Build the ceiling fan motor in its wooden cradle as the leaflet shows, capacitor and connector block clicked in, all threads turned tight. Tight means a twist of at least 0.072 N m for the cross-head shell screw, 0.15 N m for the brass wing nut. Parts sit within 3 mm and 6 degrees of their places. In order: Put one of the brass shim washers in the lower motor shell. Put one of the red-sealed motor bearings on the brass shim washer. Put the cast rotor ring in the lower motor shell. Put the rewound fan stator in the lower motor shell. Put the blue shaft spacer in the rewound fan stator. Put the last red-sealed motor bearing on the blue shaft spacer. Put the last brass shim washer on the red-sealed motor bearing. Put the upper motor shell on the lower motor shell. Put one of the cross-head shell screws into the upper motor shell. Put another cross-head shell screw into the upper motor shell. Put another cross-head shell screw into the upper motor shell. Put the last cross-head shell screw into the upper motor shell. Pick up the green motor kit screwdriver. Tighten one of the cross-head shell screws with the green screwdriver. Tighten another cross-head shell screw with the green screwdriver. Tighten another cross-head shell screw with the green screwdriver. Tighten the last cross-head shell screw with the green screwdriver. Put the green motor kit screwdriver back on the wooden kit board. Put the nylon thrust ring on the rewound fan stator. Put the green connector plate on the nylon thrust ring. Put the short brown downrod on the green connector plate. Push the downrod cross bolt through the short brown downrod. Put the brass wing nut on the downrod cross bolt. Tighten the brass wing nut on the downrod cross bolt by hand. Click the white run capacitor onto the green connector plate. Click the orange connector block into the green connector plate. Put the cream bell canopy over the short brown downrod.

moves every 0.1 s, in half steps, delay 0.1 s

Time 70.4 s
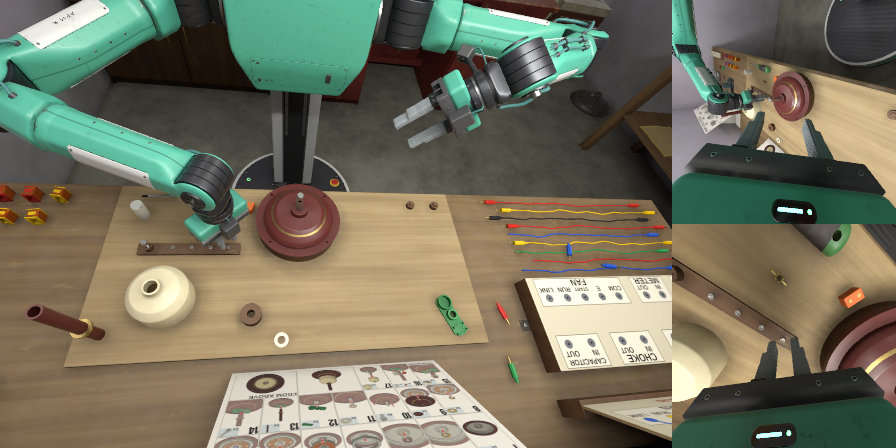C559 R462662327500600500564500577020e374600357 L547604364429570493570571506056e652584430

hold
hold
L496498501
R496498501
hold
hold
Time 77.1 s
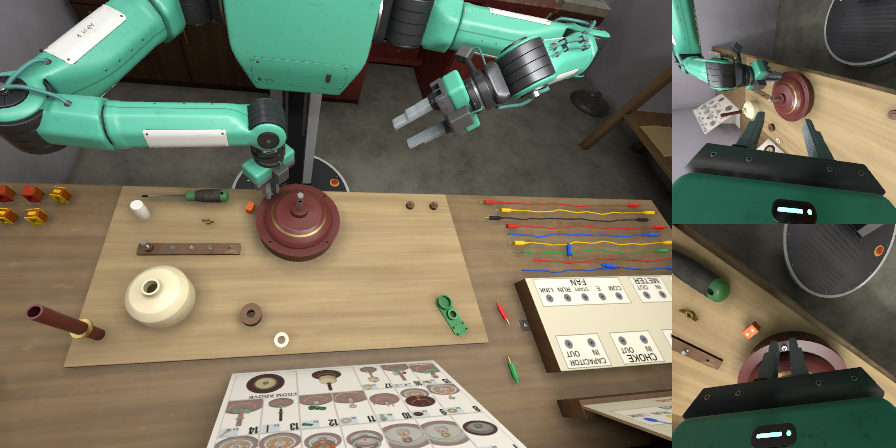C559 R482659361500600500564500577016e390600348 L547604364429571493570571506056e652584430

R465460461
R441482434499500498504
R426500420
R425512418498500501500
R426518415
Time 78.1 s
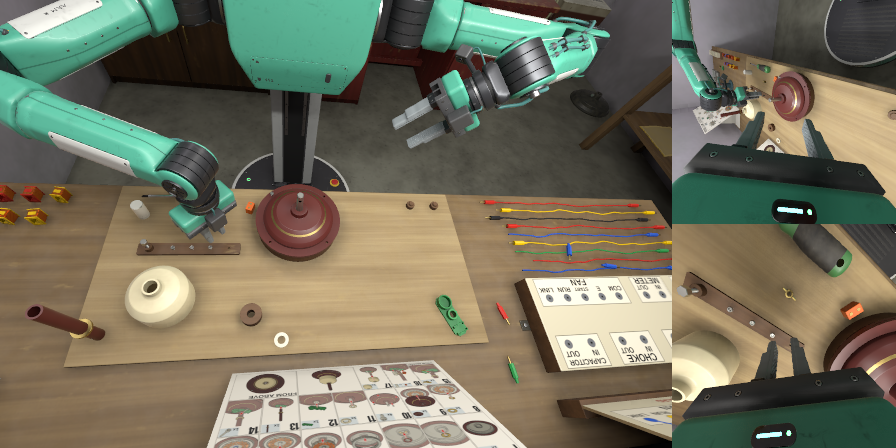C559 R454659326500600500564500577020e367599362 L547604364429571493570571506056e652584430

R494512495
hold
hold
hold
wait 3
R500514503
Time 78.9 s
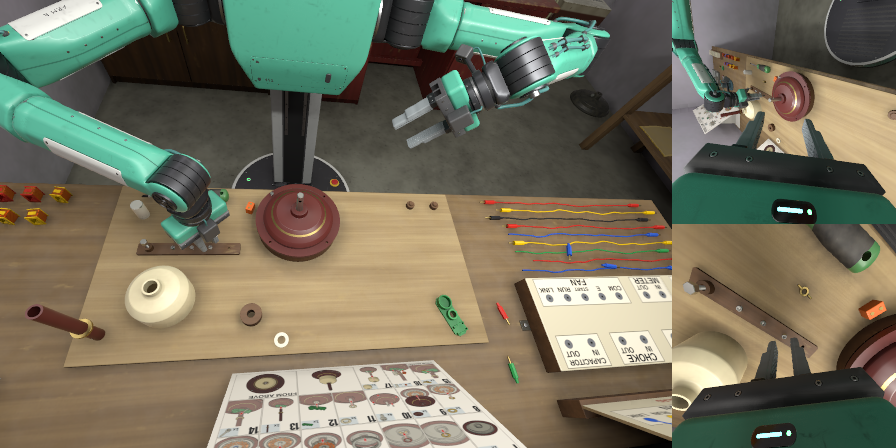C559 R453662325500600499564500577020e367599362 L547604364429571493570571506056e652584430

R500530503
R498530501
R498518501
R500508503
R500502503
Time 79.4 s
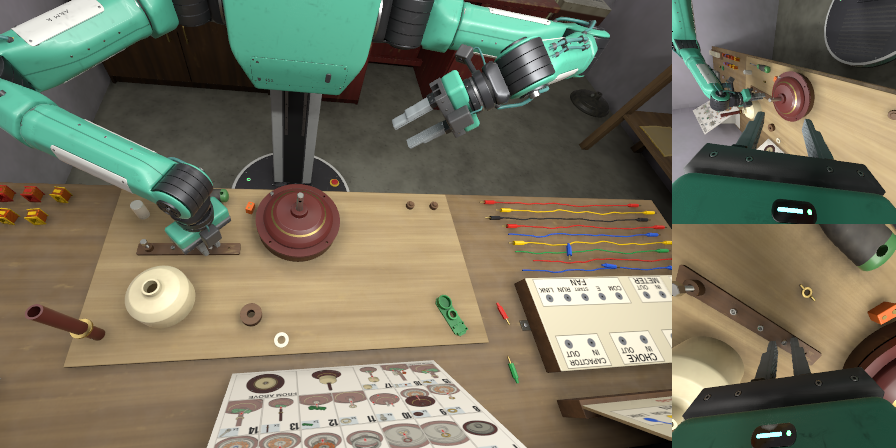C559 R453668325500600499564500577020e367602362 L547604364429571493570571506056e652584430

hold
R498498501500500500480
hold
hold
hold
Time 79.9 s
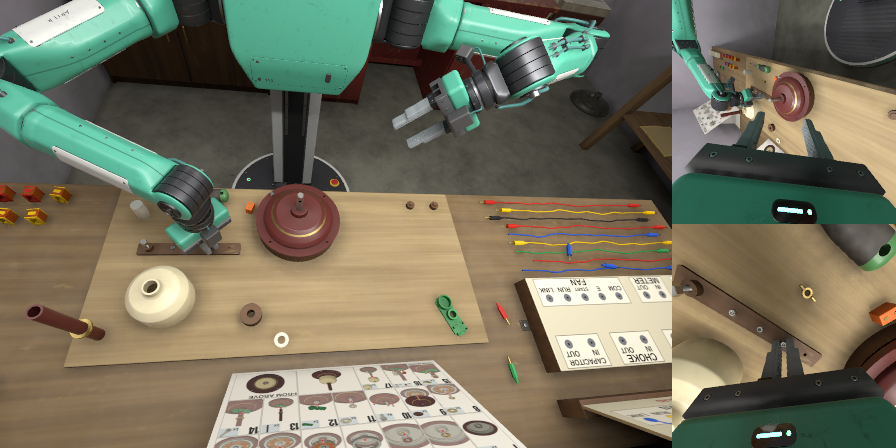C559 R453668325500600499564500577008e367602362 L547604364429571493570571506056e652584430

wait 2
R507472503
R520448503e512474486
R551440506e539472468
R582448508e563480453
R599456511
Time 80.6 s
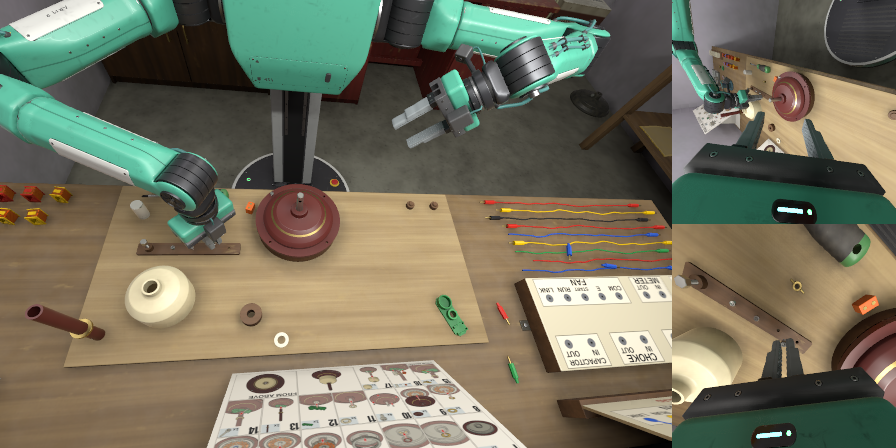C559 R461658326500600499564501577008e375597356 L547604364430571493570571506056e652583430

R603460511502500499500
R606466511
R605470509
R609474512
R606482511
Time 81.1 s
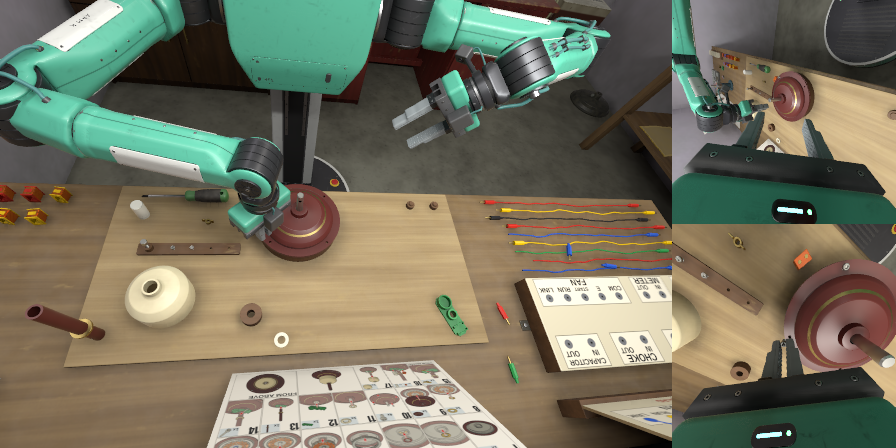C559 R489649328500600500564500577008e400594344 L547604364430571493570571506056e652583430

R607494510
R603506511
R585522509
R565534508
R535534505
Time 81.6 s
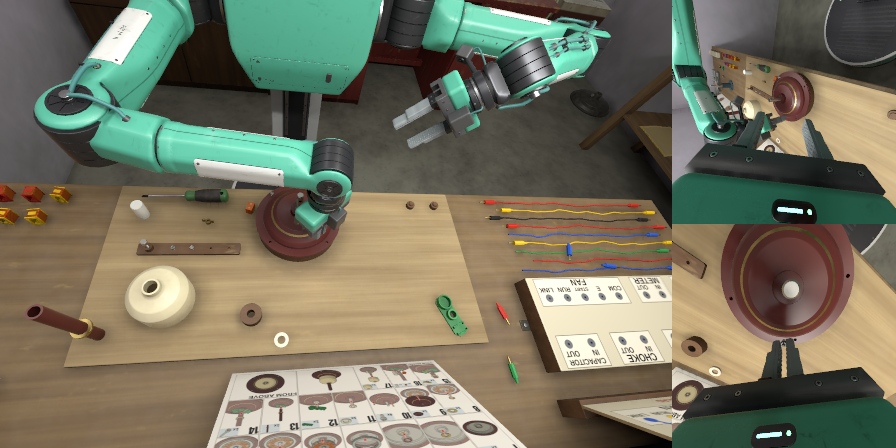C559 R516651331500600500564500577008e424596340 L547604364429571493570571506056e652583430

R512524504
R500512500
R498504501
hold
hold
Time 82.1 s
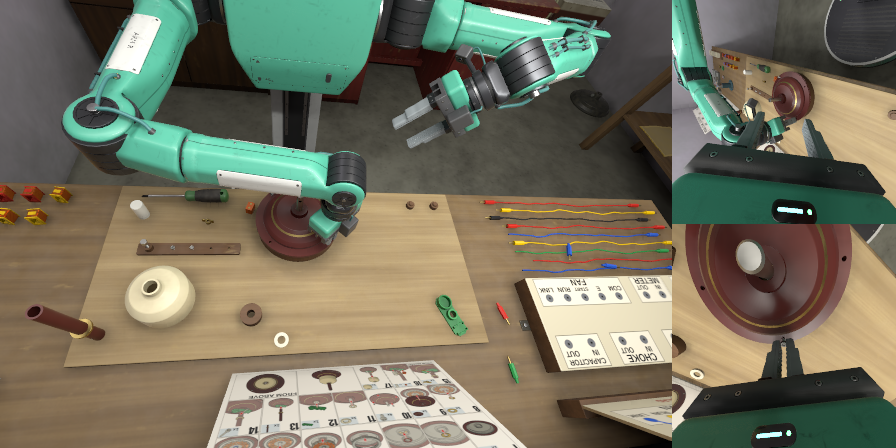C559 R519656331500600500564500577008e426598340 L547604364429571493570571506056e652583430

hold
hold
hold
hold
R497498502
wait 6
R498500501
R497506500
R497510500
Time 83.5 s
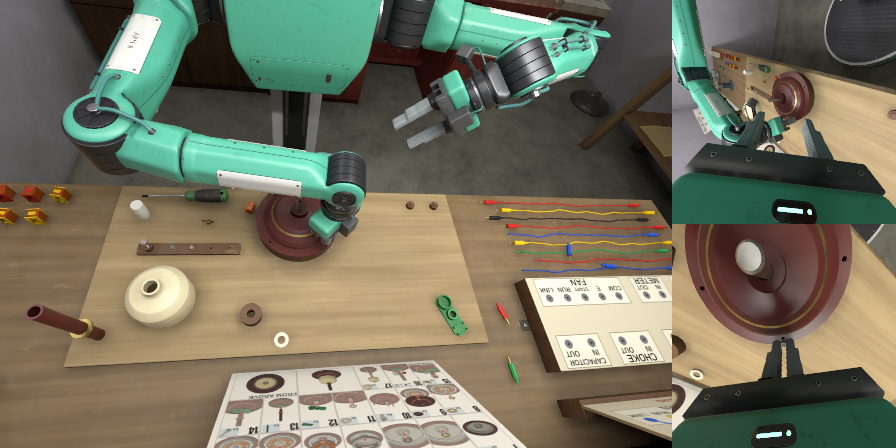C559 R519656331500600500564500577008e425599340 L547604364429571493570571506056e652583430

R497508500
R498506501
R497506502
R497506502
R498504501
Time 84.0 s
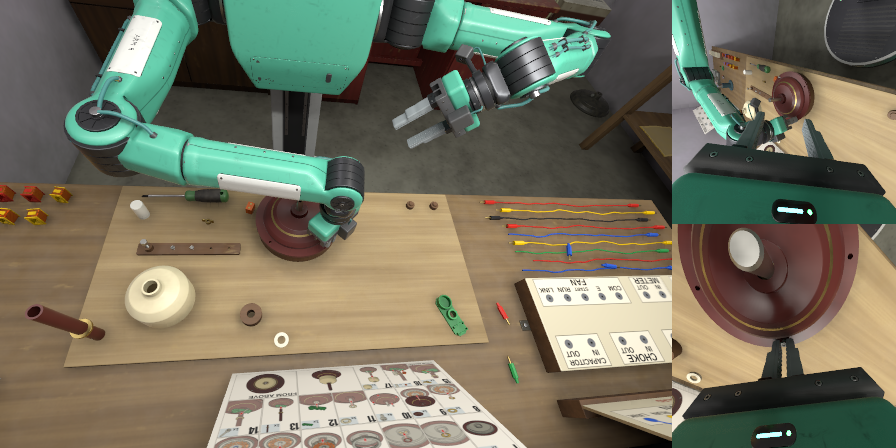C559 R519659331500600500564500577008e425600340 L547604364429571493570571506056e652583430

hold
R497496502
hold
hold
hold
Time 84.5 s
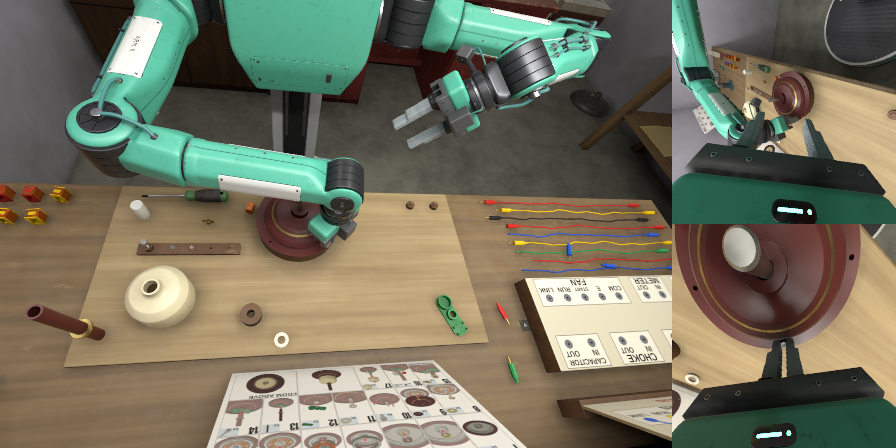C559 R519659331500600500564500577007e425600340 L547604364429571493570571506056e652583430

hold
R498498501
R498500501
R497500502
R497502502
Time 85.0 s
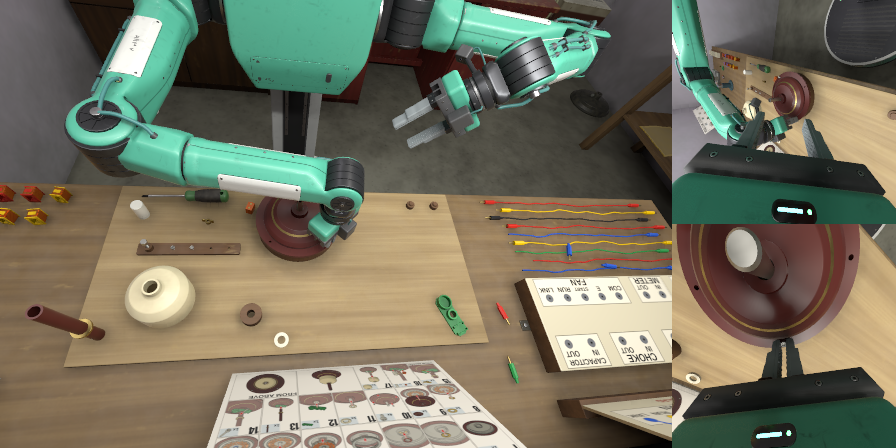C559 R519659331500600500564500577007e425600340 L547604364429571493570571506056e652583430

hold
R500500503
R500500503
R500502500
hold
R497500500
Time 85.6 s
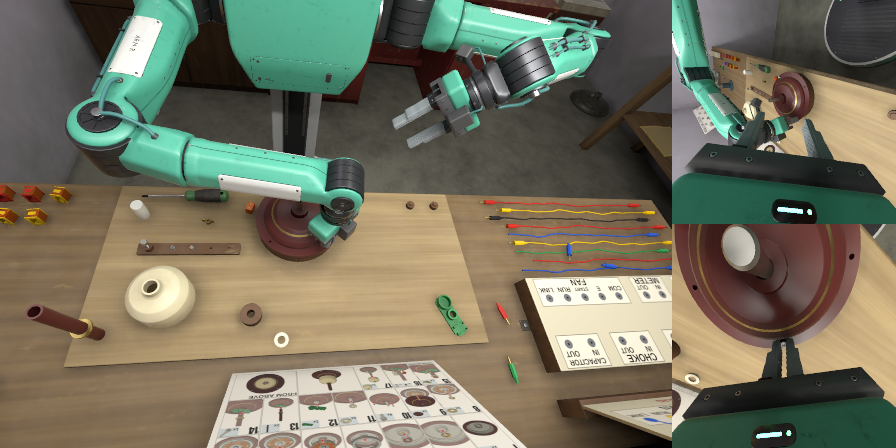C559 R519659330500600500564500577007e426600340 L547604364429571493570571506056e652583430

hold
hold
R496500501
hold
R497500502
hold
hold
R498502501
hold
hold
R498498501
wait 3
R498498501500500500510
R498498501500500500509
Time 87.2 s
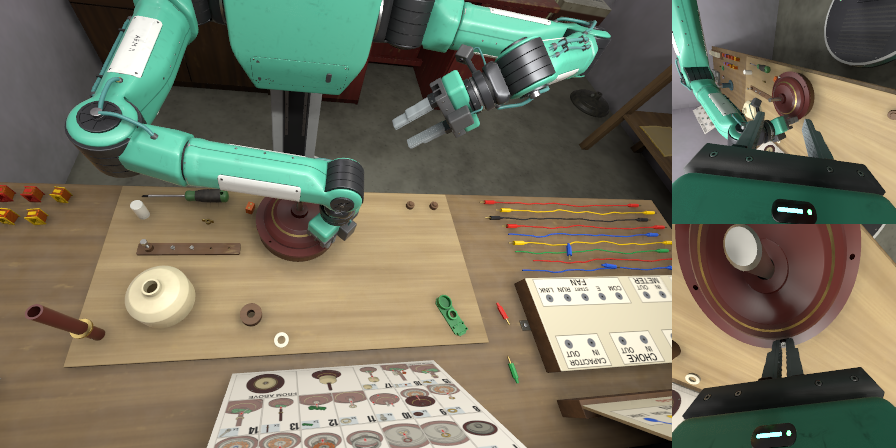C559 R519659330500600500564500577007e425600340 L547604364429571493570571506056e652583430

hold
hold
hold
hold
R496474501497502500500
R490452497497508500500
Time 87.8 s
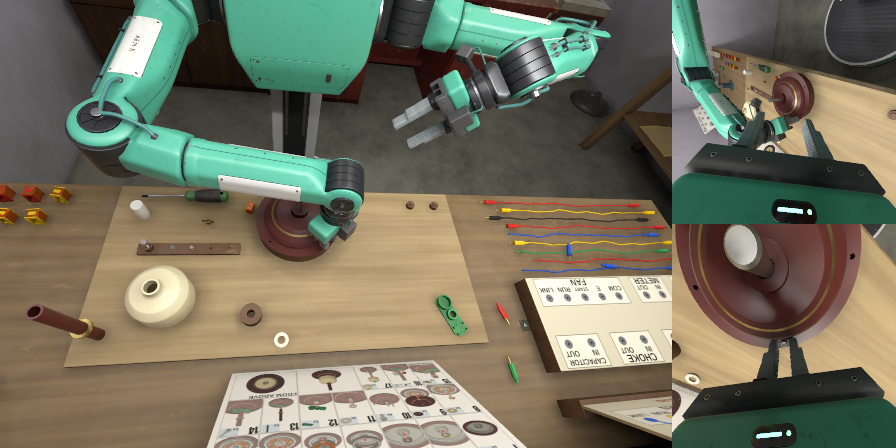C559 R519657330500600500565500576016e425599340 L547604364429571493570571506056e652583430

R463454479500526500500
R432472460502544499504
R408486452502554499500
R397498458500558500500
R391506467500560500500
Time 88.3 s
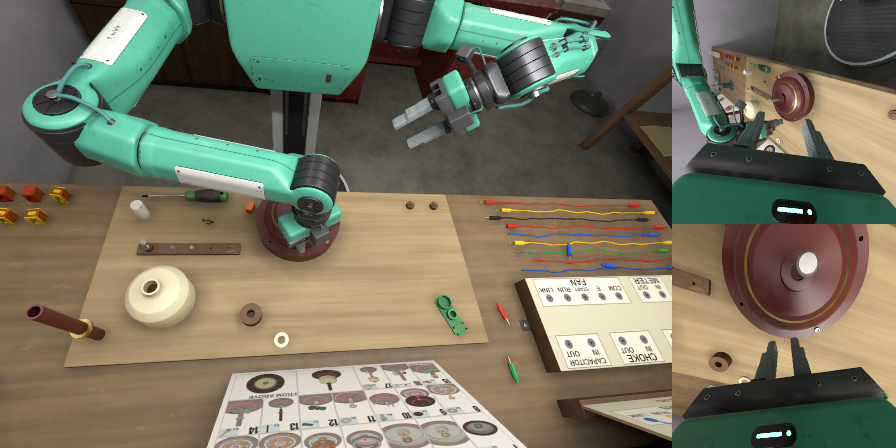C559 R501651321500600500589500546020e409596342 L547604364429571493570571506056e652583430

R389508475500560500500
R389510485500560500500
R389512492500560500500
R387514499500560500500
R388514508500560500500
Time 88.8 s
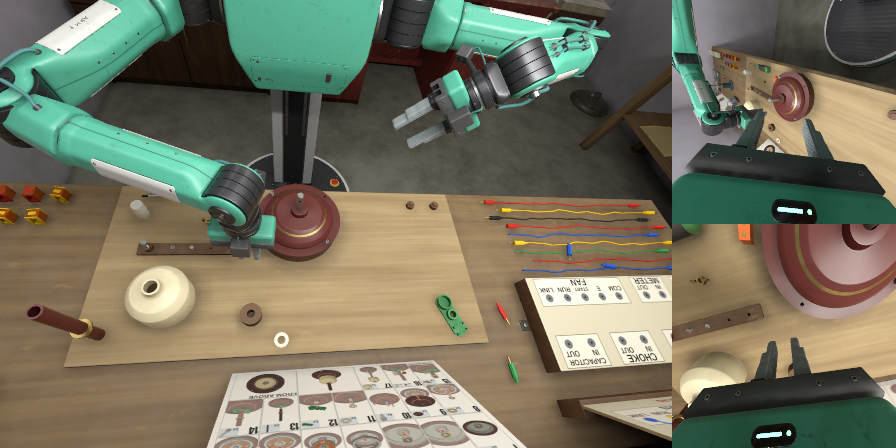C559 R471654316500600500600499490020e383598351 L547604364429571493570571506056e652583430

R389516517500560500500
R395518525501558502500
R406520530501552502500
R424520531500544500500
R451518525500532500500
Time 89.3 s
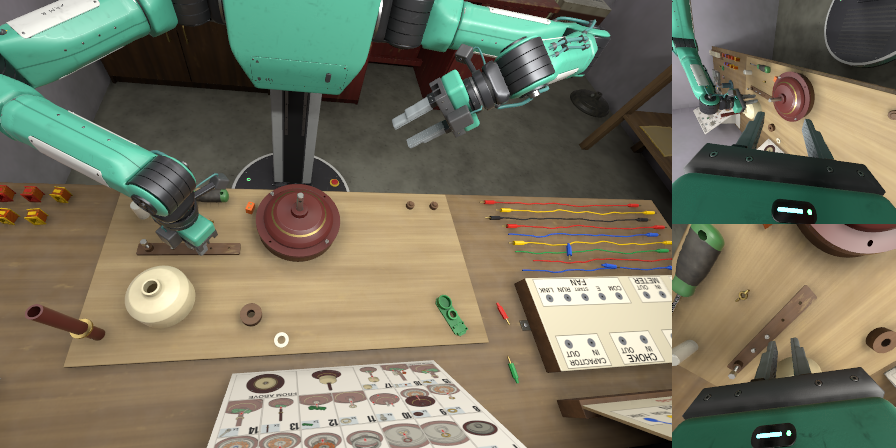C559 R445660322500600500582500443020e362600366 L547604364429571493570571506056e652583430

R476514515500520500500
R492508506
R497504502
hold
hold
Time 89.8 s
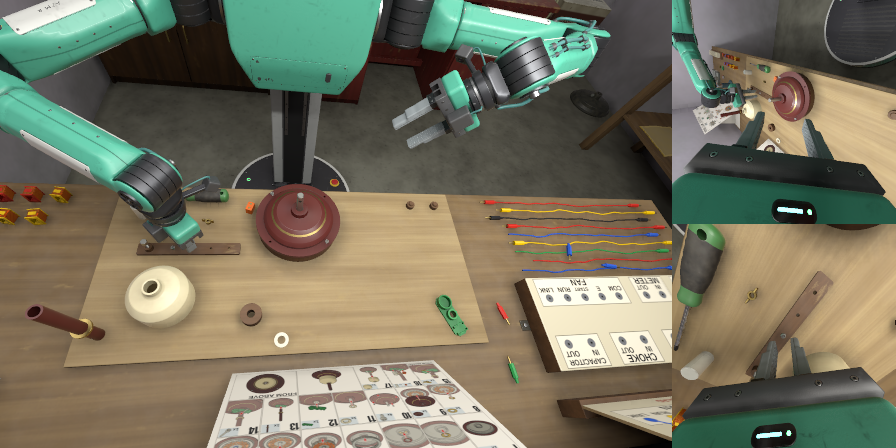C559 R442662324500600500577500436020e360601369 L547604364429571493570571506056e652583430

hold
hold
hold
R501498502
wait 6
R500516503
R500530503
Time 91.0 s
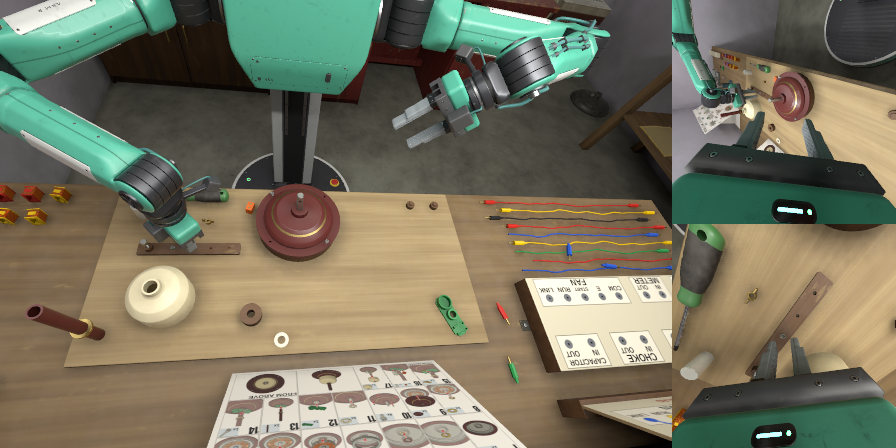C559 R442662324500600500577500436020e360602369 L547604364429571493570571506056e652583430

R498530504
R498518501
R500508503
R500502503
hold
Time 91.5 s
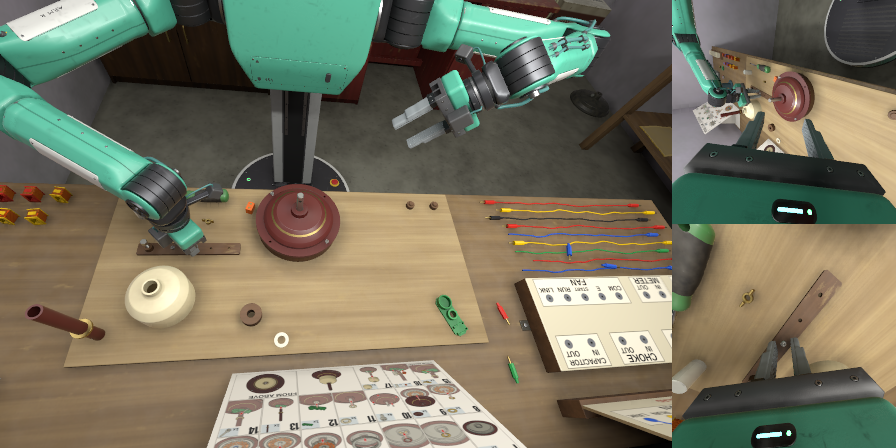C559 R442668324500600500577500436020e360604369 L547604364430571493570571506056e652583430

R498498501500502500480
hold
R501498502500500500500
hold
R498498501
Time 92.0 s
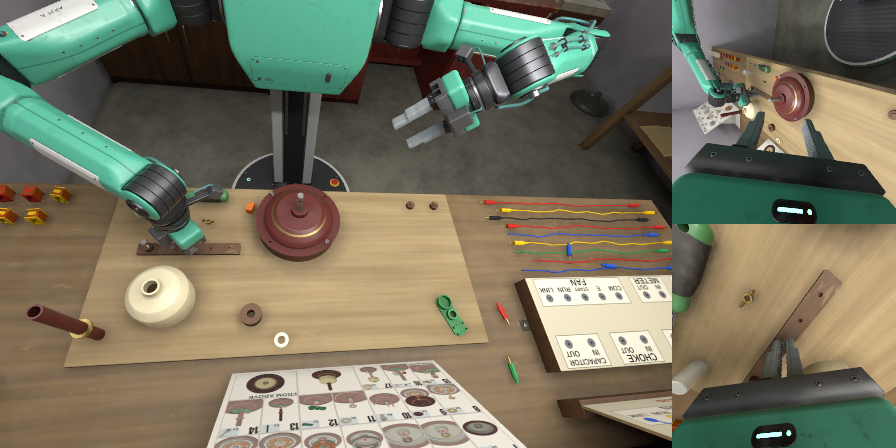C559 R442668324500600500577500436008e360604369 L547604364429571493570571506056e652583430

hold
hold
hold
R505472504e503482493
R517448503
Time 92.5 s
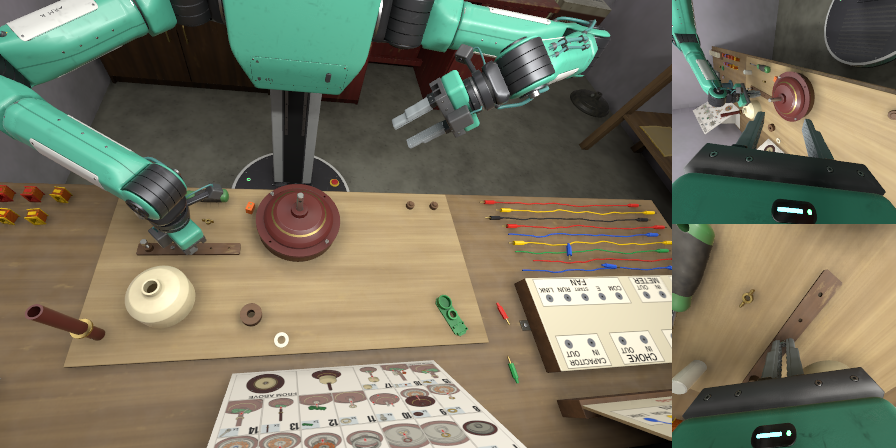C559 R442666324500600500577500436008e360602368 L547604364430571493570571506056e652584430

R548444505
R580456510
R599466508
R603476508
R605482509
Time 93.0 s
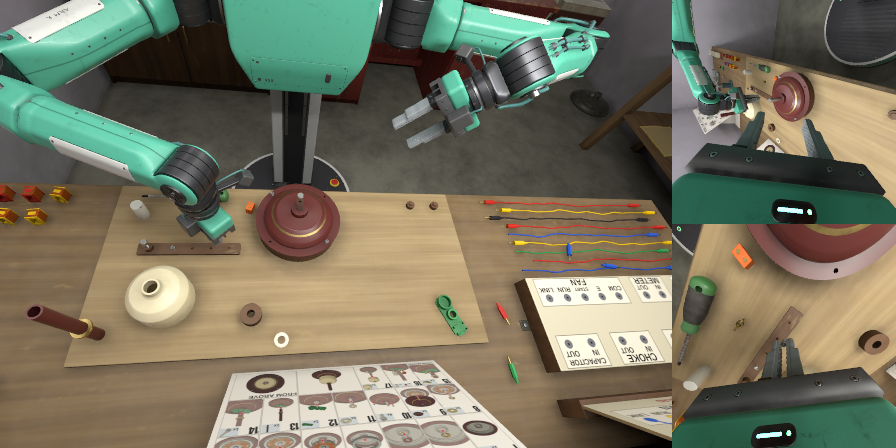C559 R463655326500600500577500436008e375600356 L547604364430571493570571506056e652584430

R602488509
R587494509
R572500508
R545508505
R520512503
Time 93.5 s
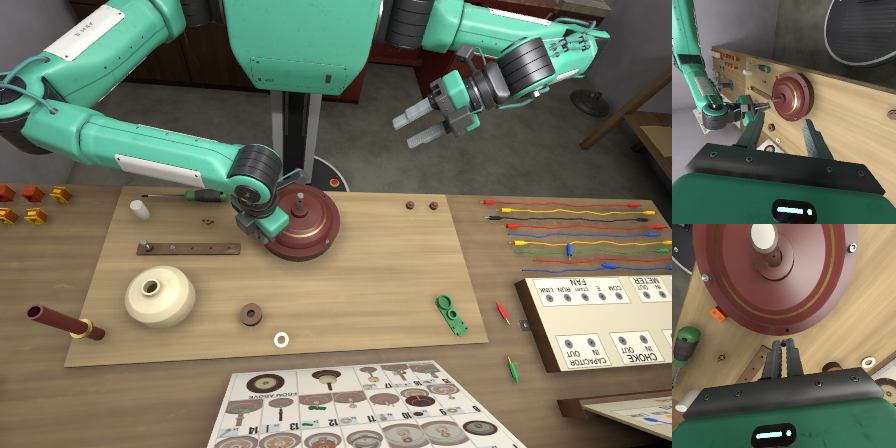C559 R485655327499600500577500436008e393601347 L547604364429571493570571506056e652584430

R504508502
hold
R498500501
hold
hold
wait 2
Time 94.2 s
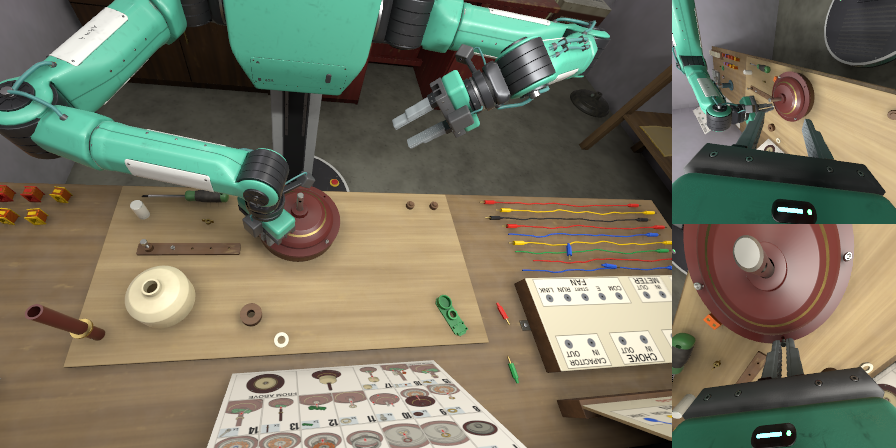C559 R485656327500600500577500436008e394602347 L547604364429571493570571506056e652584430

hold
R497498502
hold
R497498502
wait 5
R498502501
R500506503
R500508503
R500508503
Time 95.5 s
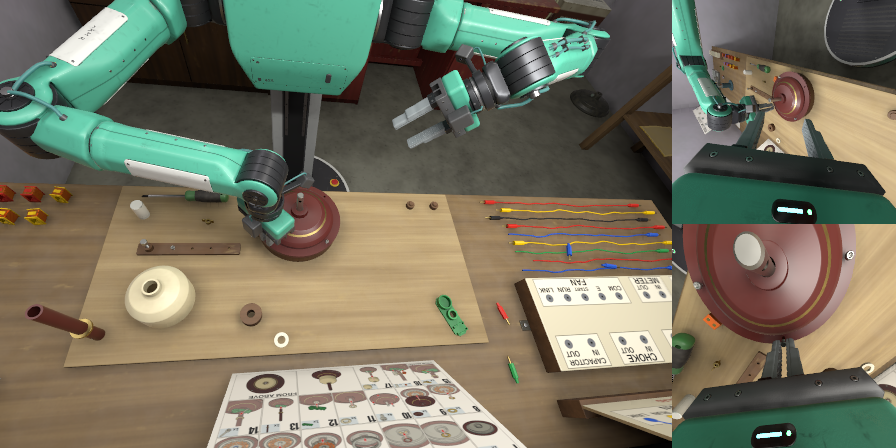C559 R485657328500600500577500436008e394602347 L547604364429571493570571506056e652584430

R497508502
R497508502
R498506501
hold
R498496501
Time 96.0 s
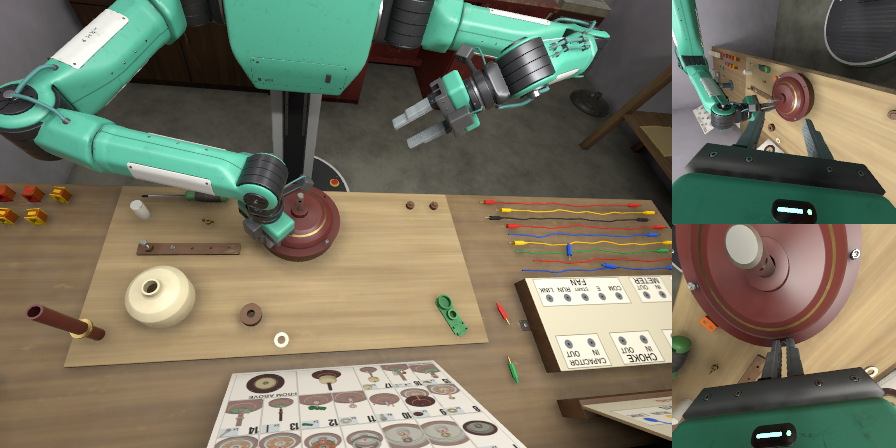C559 R485659328500600500577500436008e394603347 L547604364429571493570571506056e652584430

R498496501
hold
hold
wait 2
R497498502500500500510
R497498502500500500508
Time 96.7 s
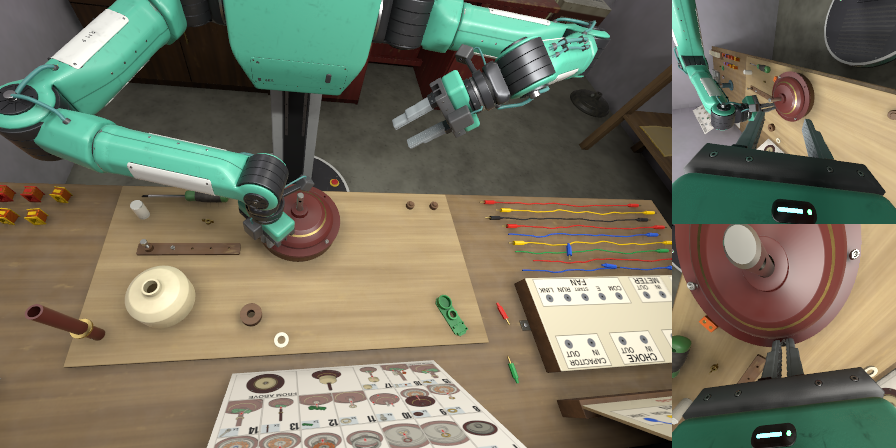C559 R485659328500600500577500436012e393603347 L547604364429571493570571506056e652584430

hold
hold
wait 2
R494478502
R481458501
R448464500
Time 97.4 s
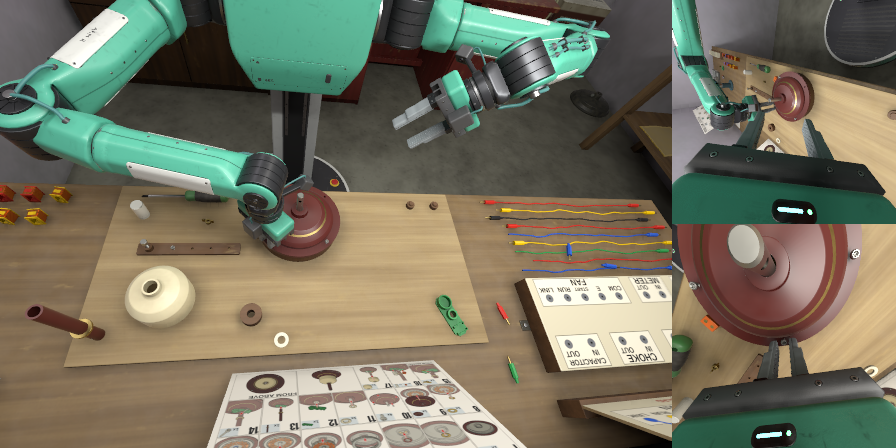C559 R484656328500600500577500436016e392601347 L547604364429571493570571506056e652584430

R417482497500500500504
R399496495
R394506496
R397512497
R400514497
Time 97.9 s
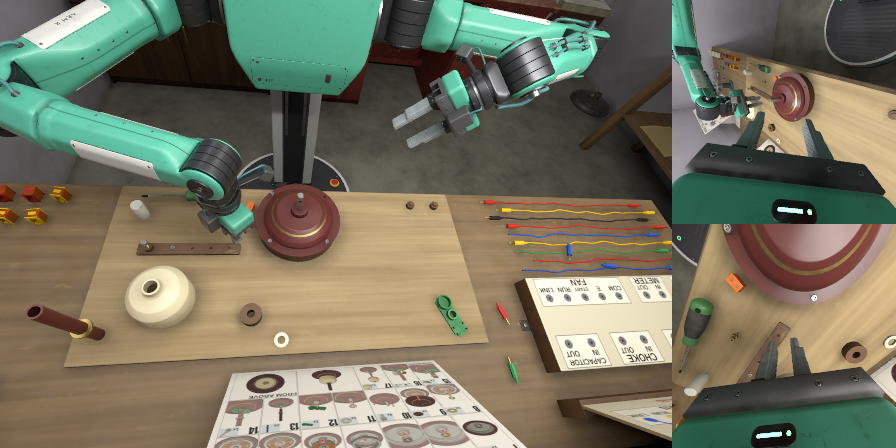C559 R461654326500600500577500436020e371600359 L547604364429571493570571506056e652584430

R399516495
R400520497
R416522498
R434522497
R462518498500500500500
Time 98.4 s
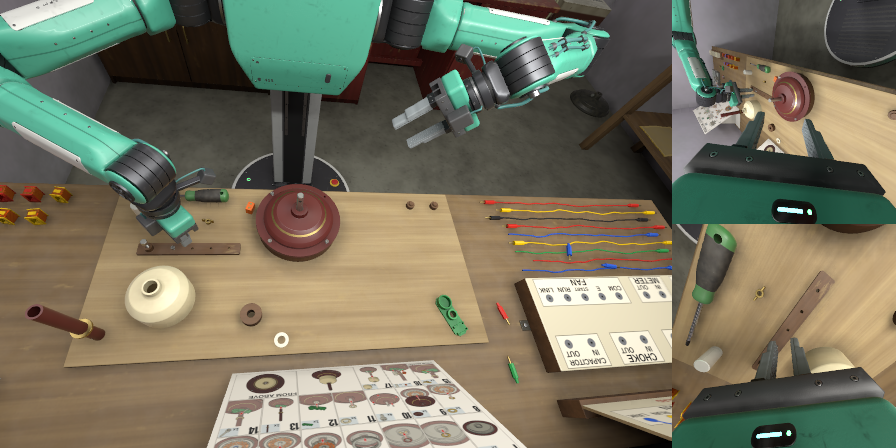C559 R437659325500600500577500436020e355601373 L547604364429571493570571506056e652584430

R481514501
R494508502
R498502501
R498500501
hold
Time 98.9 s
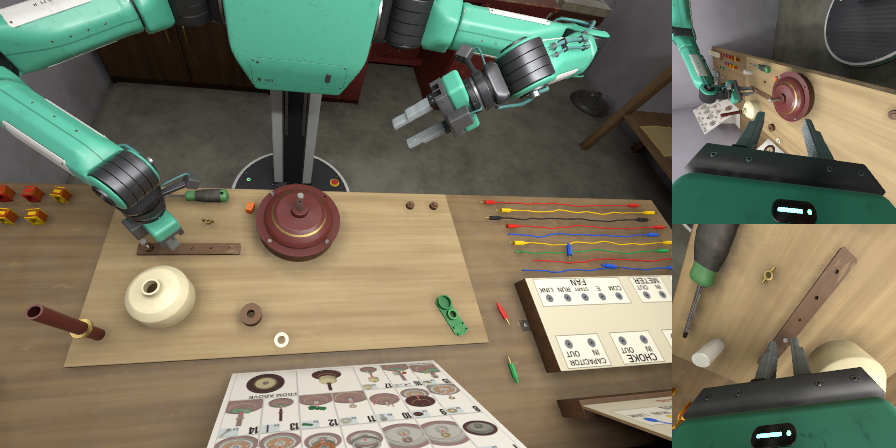C559 R433662324500600500577500436020e354601375 L547604364430571493570571506056e652584430

hold
hold
hold
R501498502
hold
R501498502
R501498502
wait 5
R498514501e503502498
R498528501e503506498
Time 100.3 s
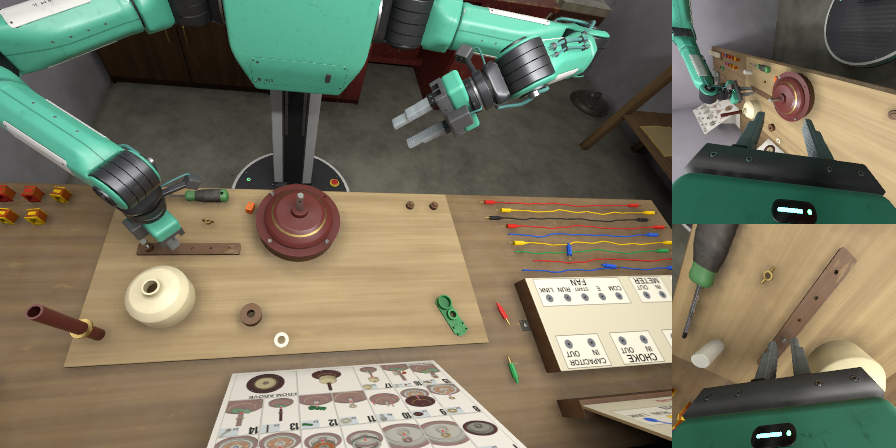C559 R433663324500600500577500436020e354601375 L547604364429571493570571506056e652583430

R500528503e503510498
R501520502e503510498
R500508500e502504499
Re503502498
R500500503
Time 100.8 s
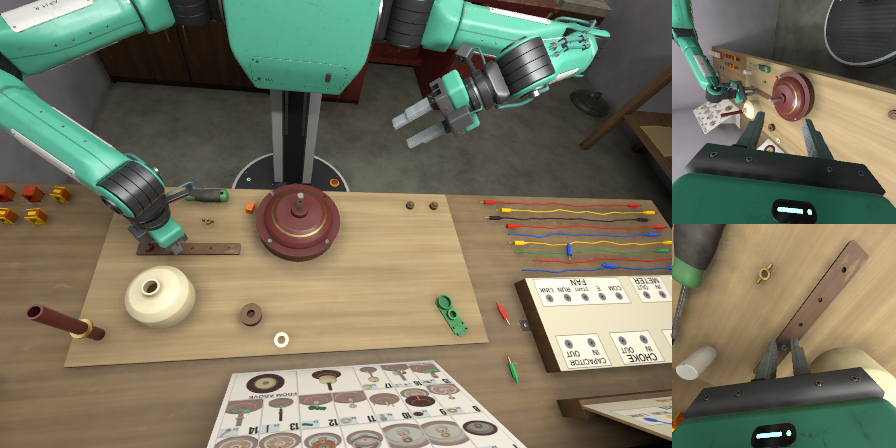C559 R433668324500600500577500436020e354603375 L547604364430571493570571506056e652583430

hold
hold
R498498501500500500480
hold
hold
hold
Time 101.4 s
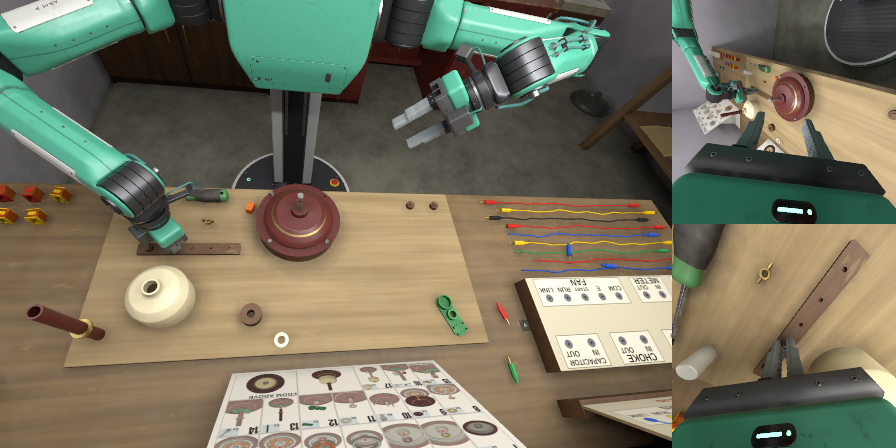C559 R433668324500600500577500436008e354603375 L547604364430571493570571506056e652583430

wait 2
R503472508
R510446517
R529440538
R549446559
R563454565
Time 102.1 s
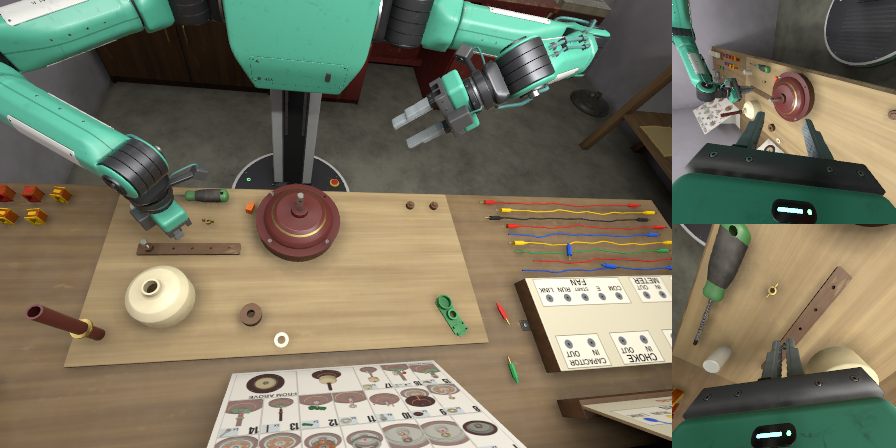C559 R439657331500600500577500436008e355600374 L547604364430571493570571506056e652583430

R573462569e531488464
R578470565e544492454
R583474562e552496449
R586478559e567496443
R590480554
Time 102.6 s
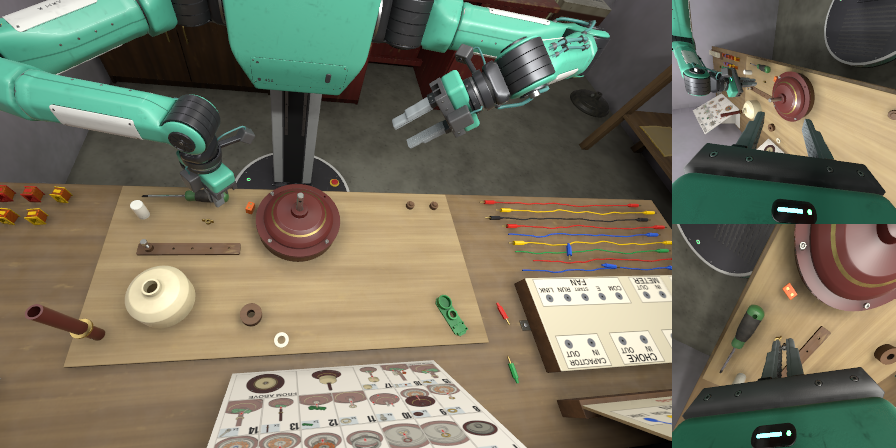C559 R460649349500600500577500436008e368598361 L547604364430571493570571506056e652584430

R591484549
R593486545
R596490540
R599494536
R600500530
